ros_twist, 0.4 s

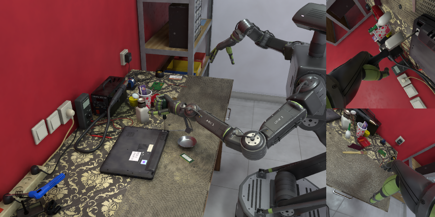R 439 -226 219, 0 0 -100, 100 0 0, 96, tips 15 -12 123, 21 106 124, 4 106 125, -13 107 122, -28 104 102. L 708 248 152, 95 30 -9, -29 96 5, 0, tips 34 -44 120, 22 -41 65, 6 -40 65, -10 -37 61, -23 -37 56. Camera 285 1382 880, 26 -82 -52, -96 -29 -2

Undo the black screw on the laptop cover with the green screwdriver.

right_twist: {linear: {x: 0.000, y: 0.000, z: 0.000}, angular: {x: 0.00, y: 0.00, z: 0.00}}
right_gripper: {position: 0.096}
right_thumb: {thumb_x: 0.000, thumb_y: 0.000, thumb_z: 0.000}
right_index: {index_x: 0.000, index_y: 0.000, index_z: 0.000}
right_middle: {middle_x: 0.000, middle_y: 0.000, middle_z: 0.000}
right_ring: {ring_x: 0.000, ring_y: 0.000, ring_z: 0.000}
right_little: {little_x: 0.000, little_y: 0.000, little_z: 0.000}
left_twist: {linear: {x: -0.046, y: 0.071, z: 0.002}, angular: {x: 0.02, y: -0.01, z: 1.19}}
left_gripper: {position: 0.000}
left_thumb: {thumb_x: 0.000, thumb_y: 0.000, thumb_z: 0.000}
left_index: {index_x: -0.002, index_y: -0.002, index_z: -0.008}
left_middle: {middle_x: -0.001, middle_y: -0.005, middle_z: -0.005}
left_ring: {ring_x: 0.002, ring_y: 0.001, ring_z: -0.004}
left_little: {little_x: -0.001, little_y: -0.002, little_z: -0.006}
